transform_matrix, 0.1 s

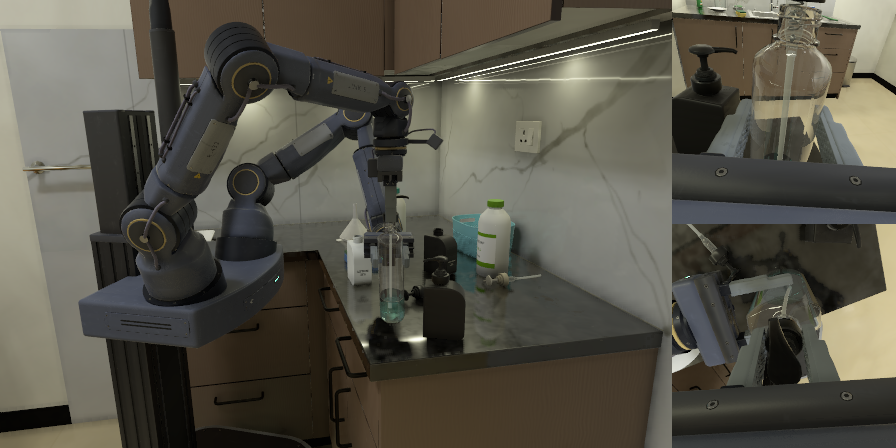R 469 -21 223, 1 -1 -100, 9 -100 1, 30. L 469 -25 124, 18 -98 -9, -98 -18 0, 53. Base. Camera 582 -911 411, -24 94 -22, 97 24 -3
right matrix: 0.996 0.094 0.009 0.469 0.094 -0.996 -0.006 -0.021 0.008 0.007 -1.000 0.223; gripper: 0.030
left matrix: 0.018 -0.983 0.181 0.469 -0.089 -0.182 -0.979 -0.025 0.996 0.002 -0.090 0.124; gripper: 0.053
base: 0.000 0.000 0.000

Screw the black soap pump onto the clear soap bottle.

right matrix: 0.996 0.094 0.009 0.469 0.094 -0.996 -0.007 -0.021 0.008 0.007 -1.000 0.222; gripper: 0.000
left matrix: 0.019 -0.983 0.181 0.469 -0.089 -0.182 -0.979 -0.025 0.996 0.002 -0.091 0.124; gripper: 0.048
